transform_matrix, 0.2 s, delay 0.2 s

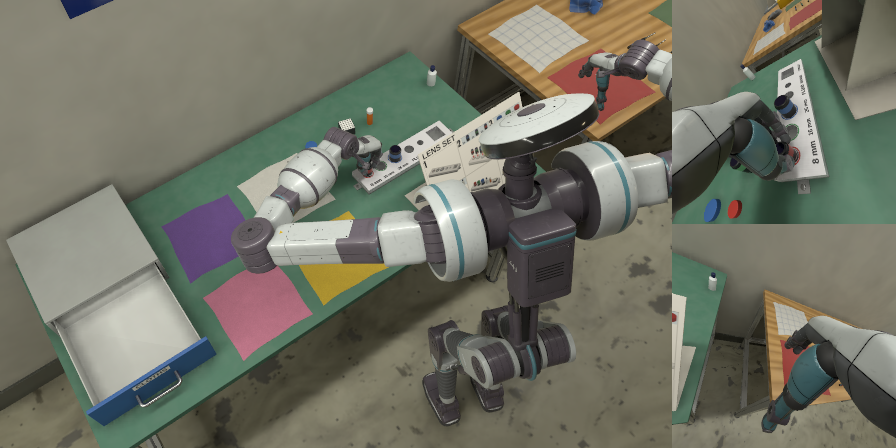R 518 -502 282, 0 0 -100, 99 -15 0, 119, tips 21 -14 152, 30 130 154, 6 130 155. L 602 215 68, 0 1 -100, -58 82 0, 20, tips 22 -37 153, 30 -78 154, 5 -77 154. Base. Camera -620 606 1742, 52 -11 -85, -28 -96 -5
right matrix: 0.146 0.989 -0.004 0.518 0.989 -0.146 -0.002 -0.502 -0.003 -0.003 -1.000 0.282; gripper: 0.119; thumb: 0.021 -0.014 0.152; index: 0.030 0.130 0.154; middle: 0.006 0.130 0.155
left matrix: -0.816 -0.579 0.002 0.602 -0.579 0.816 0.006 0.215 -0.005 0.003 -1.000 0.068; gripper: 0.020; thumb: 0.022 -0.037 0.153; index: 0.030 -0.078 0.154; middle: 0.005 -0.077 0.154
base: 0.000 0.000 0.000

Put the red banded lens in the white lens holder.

right matrix: 0.146 0.989 -0.003 0.518 0.989 -0.146 -0.002 -0.502 -0.003 -0.003 -1.000 0.282
left matrix: -0.816 -0.579 0.003 0.602 -0.579 0.816 0.006 0.214 -0.006 0.003 -1.000 0.062; gripper: 0.005; thumb: 0.023 -0.053 0.148; index: 0.029 -0.069 0.151; middle: 0.006 -0.071 0.152
